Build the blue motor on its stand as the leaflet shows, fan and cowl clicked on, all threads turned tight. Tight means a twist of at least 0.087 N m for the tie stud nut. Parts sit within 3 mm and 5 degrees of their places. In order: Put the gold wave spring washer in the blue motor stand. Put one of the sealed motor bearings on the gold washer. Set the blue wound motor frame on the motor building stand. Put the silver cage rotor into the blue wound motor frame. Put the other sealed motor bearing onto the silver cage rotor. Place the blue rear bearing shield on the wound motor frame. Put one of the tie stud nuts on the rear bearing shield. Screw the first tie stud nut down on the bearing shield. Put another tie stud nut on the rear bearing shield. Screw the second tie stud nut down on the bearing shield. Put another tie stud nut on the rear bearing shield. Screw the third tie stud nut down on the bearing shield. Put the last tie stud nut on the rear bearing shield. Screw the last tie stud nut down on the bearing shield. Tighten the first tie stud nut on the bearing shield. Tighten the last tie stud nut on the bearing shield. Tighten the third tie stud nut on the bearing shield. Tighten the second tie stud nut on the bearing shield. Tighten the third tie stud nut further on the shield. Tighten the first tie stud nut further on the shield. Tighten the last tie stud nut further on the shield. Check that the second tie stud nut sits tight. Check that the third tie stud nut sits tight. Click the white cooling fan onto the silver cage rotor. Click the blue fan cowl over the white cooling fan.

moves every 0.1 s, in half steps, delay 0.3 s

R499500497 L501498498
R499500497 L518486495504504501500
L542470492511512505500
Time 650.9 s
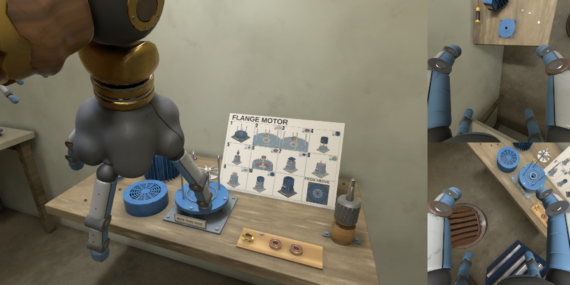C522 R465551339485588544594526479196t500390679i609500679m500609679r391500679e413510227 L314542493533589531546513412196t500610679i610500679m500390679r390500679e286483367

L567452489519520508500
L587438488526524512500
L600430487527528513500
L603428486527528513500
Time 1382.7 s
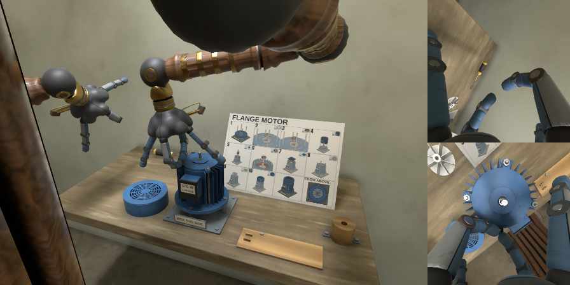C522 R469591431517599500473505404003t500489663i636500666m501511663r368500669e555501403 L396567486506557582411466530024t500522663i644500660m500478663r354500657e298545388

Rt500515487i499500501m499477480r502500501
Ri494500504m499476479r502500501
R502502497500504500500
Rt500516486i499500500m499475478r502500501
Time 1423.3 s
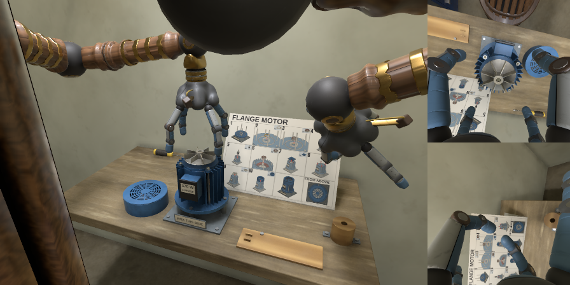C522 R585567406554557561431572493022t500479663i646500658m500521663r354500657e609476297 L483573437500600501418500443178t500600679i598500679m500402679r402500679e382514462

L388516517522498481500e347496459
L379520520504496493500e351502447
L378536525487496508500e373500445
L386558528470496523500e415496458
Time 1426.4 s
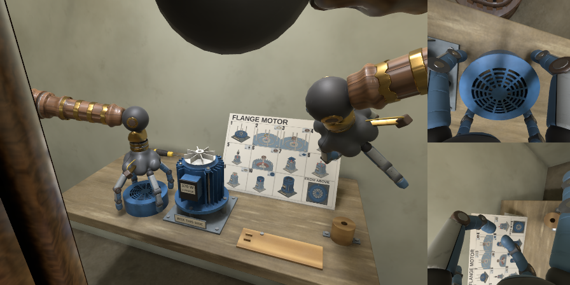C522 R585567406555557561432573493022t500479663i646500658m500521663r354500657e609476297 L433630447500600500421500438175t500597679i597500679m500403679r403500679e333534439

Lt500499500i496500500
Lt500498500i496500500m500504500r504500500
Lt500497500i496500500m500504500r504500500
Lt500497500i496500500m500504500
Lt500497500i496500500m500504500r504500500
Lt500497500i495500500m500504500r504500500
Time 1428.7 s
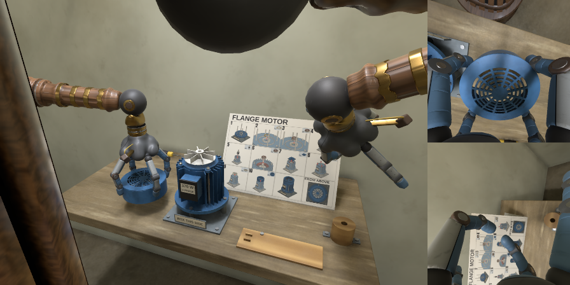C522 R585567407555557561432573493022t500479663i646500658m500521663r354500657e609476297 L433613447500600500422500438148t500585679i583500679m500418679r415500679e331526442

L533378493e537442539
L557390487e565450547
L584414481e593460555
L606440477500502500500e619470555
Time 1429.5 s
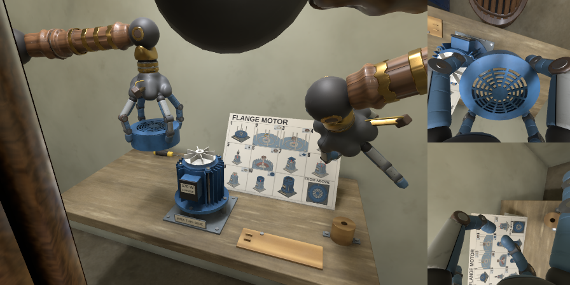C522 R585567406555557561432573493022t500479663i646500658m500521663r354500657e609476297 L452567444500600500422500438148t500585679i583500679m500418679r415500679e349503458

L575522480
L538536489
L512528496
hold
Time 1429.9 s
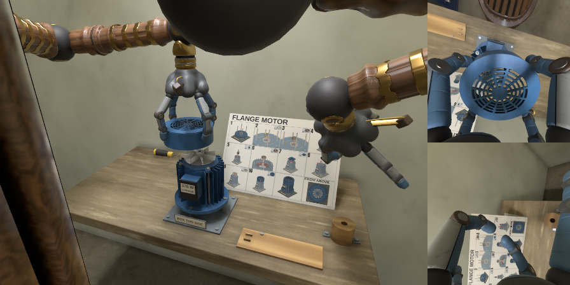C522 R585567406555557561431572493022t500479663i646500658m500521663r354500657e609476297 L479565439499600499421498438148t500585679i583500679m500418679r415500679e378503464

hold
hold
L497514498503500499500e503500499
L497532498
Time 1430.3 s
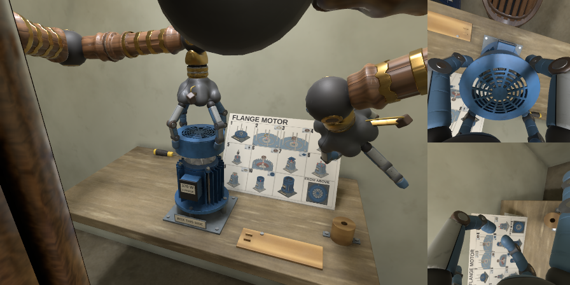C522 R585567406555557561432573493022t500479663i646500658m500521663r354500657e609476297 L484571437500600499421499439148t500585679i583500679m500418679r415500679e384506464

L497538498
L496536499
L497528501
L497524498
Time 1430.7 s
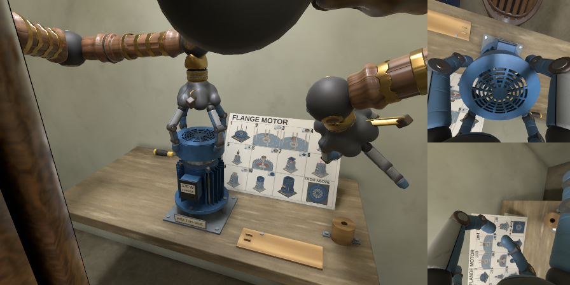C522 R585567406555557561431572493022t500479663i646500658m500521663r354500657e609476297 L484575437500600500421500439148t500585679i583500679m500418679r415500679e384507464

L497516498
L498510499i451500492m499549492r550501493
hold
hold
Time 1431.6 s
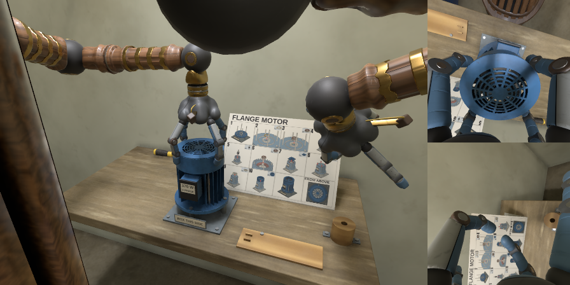C522 R585567406555557561431573493022t500479663i646500658m500521663r354500657e609476297 L484584437500600500421500439148t500586679i582500679m500418679r415500679e383513463

L497512501
L498518499
L498522499e501506498
L497526501
hold
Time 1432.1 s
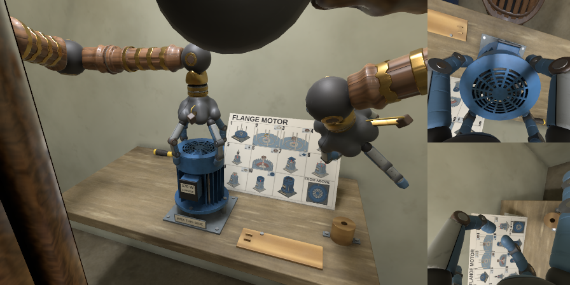C522 R585566406555557561432573493022t500479663i646500658m500521663r354500657e609476297 L484584437500600500421500439148t500586679i582500679m500418679r415500679e383513463

hold
L497524501501500498500
hold
L497522501
L497514501
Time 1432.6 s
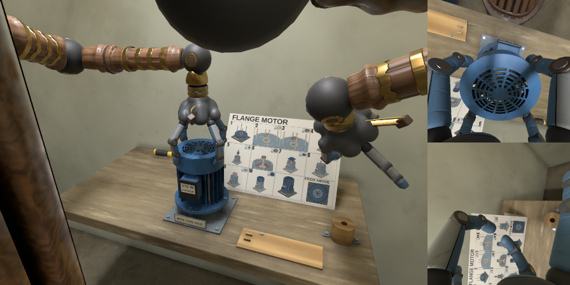C522 R585567406555557561432573493022t500479663i646500658m500521663r354500657e609477297 L484584437500600500421500439148t500586679i582500679m499419679r415501679e383513463

L497506501
L497498501
L498492499
L498492499
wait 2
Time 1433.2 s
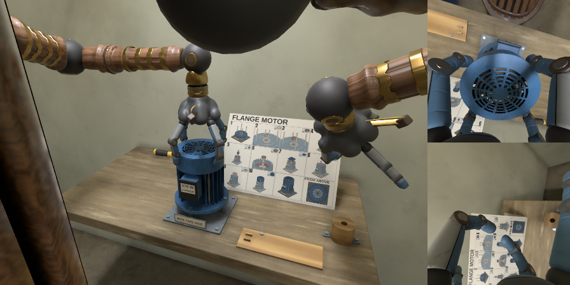C522 R585567407554557561431572493022t500479663i646500658m500521663r354500657e609476297 L484584437500600500421500439148t500586679i582501679m500419679r415501679e383513463

hold
L497498498
hold
L497496498500500500500
hold
L497498498
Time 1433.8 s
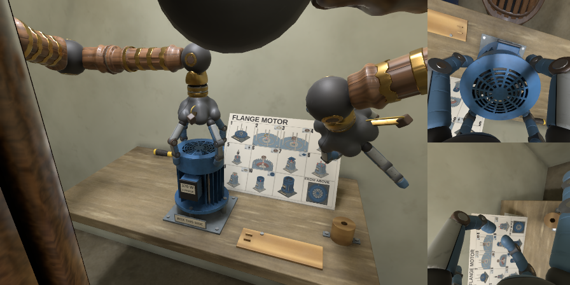C522 R585566406555557561431573493022t500479663i646500658m500521663r354500657e609476297 L484584437500600500421500439148t500586679i582500679m500419679r415501679e383513463

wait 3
Lt500468498i453500493m500546493r548500494
Lt500484500i477500499m500522499r523500500
Lt500501500i500500501m500500501r500500501
Li501500500m500499500r499500500
Lt500502500i501500500m500499500r499500500
Lt500502500i501500500m500499500r499500500
Lt500503500i503500500m500498500r498500500
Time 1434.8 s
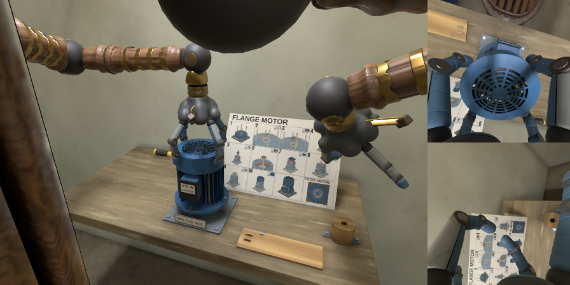C522 R585567406555557561431573493022t500479663i646500658m500521663r354500657e609476297 L484584437500600500421500439150t500586679i583500679m499417679r414500679e383513463

Lt500507500i509500500m500491500r491500500
Lt500510500i513500500m500487500r487500500
Lt500507500i510500500r491500500
Lt500503500r498500500
hold
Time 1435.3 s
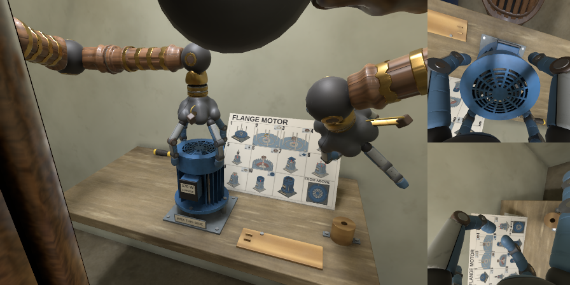C522 R585567406555557561431573493022t500479663i646500658m500521663r354500657e609476297 L484584437500600500421500439164t500593679i590500679m499410679r407500679e383513463

hold
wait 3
L497464501
L497426501501500498500t500499500
L493396503503500499500e501442513
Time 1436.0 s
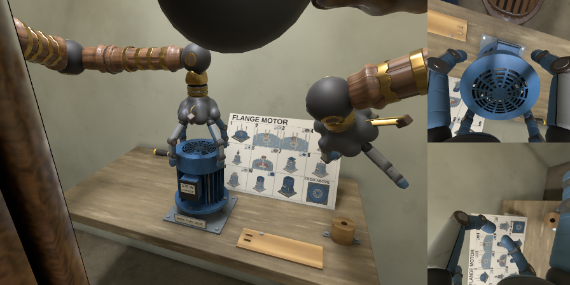C522 R585567406555557561431573493022t500479663i646500658m500521663r354500657e609476297 L484584437500600500421500439177t500598679i597500679m499402679r402500679e383513463

L477386509507502500500e492432512
L438412528519504500500e450434507
L396454551530506498500e400450496
L372486564537506498500e371466484
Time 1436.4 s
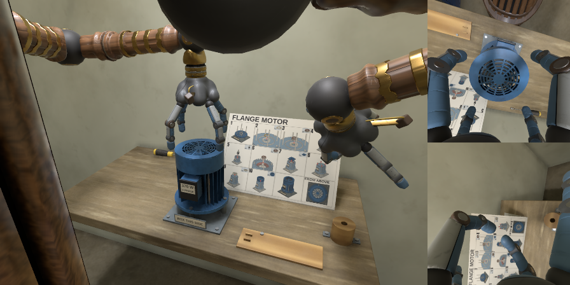C522 R585567406555557561431573493022t500479663i646500658m500521663r354500657e609476297 L483567438500600502421501439176t500598679i598500679m499402679r402500679e383506464

L368504566539506499500e371468474
L370514565540506500500e373476464
L373516565540506500500e372480451
L374518563540506500500e365480439
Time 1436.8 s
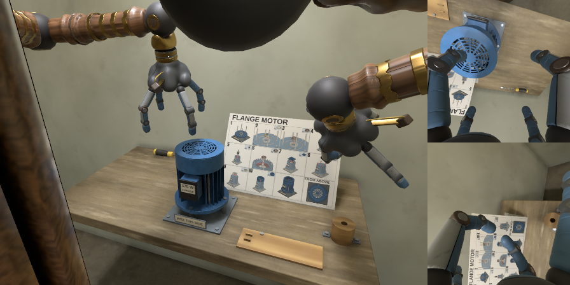C522 R585567406554557561432573493022t500479663i646500658m500521663r354500657e609476297 L461558450503597525418516444176t500597679i598500679m499402679r402500679e363494463

L372520564539504502500e367484429
Re501502506 L370520565539504502500e372488418
Re501498506 L372518566541504503500e379490408
Re501500506 L378518561539504502500e391496404
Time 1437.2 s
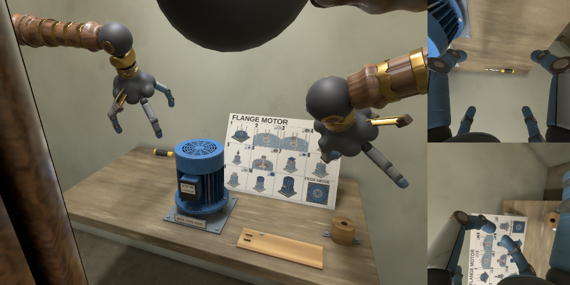C522 R585567406554557561431572493022t500479663i646500658m500521663r354500657e609476297 L434562465505585552416532456176t500597679i598500679m499402679r402500679e333489453

Re500502507 L390518554535504502500e409502406
Re501498506 L413514545529502503500e433504424
L439510531521502502500
L468506515
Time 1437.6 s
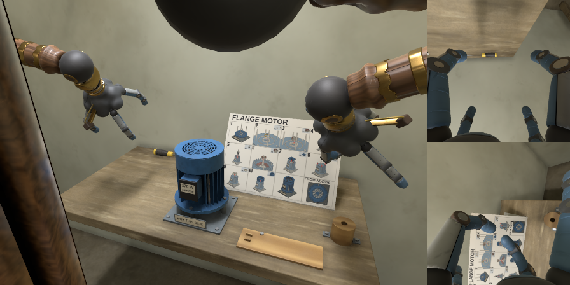C522 R585567406554557561431573493022t500479663i646500658m500521663r354500657e609476297 L407565480506567574414541469176t500597679i598500679m499402679r402500679e307487433

L489502505504500501500
hold
hold
hold
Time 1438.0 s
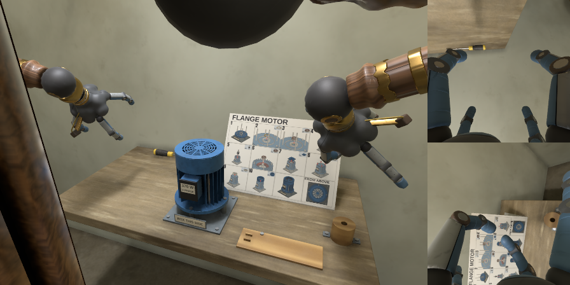C522 R585567406555557561432573493022t500479663i646500658m500521663r354500657e609476298 L396567486506557582413544476176t500597679i598500679m499402679r402500679e296488419

hold
hold
L501498498
hold
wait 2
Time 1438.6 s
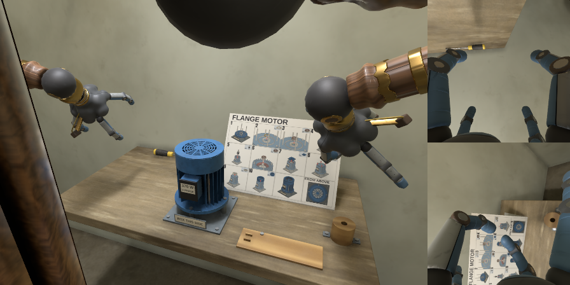C522 R585566407555557561432573493022t500479663i646500658m500521663r354500657e609476298 L396567486506557582413544476176t500597679i598500679m499402679r402500679e296488419

hold
hold
hold
hold
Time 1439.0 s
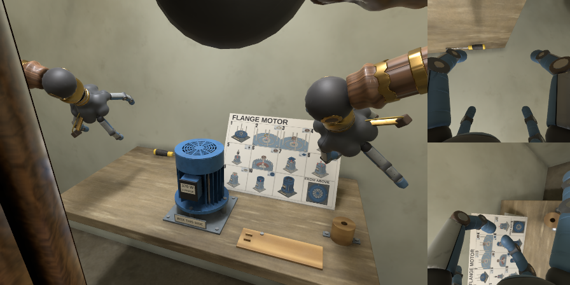C522 R585567407555557561432573493022t500479663i646500658m500521663r354500657e609476298 L397567486506557582413544476176t500597679i598500679m499402679r402500679e296488420

hold
hold
hold
hold
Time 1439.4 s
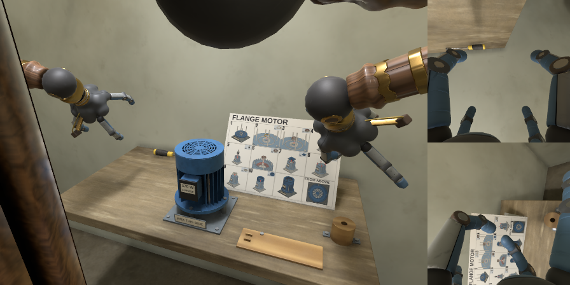C522 R585567407555557561432573493022t500479663i646500658m500521663r354500657e609476298 L397567486506557582413544476176t500597679i598500679m499402679r402500679e296488420

done
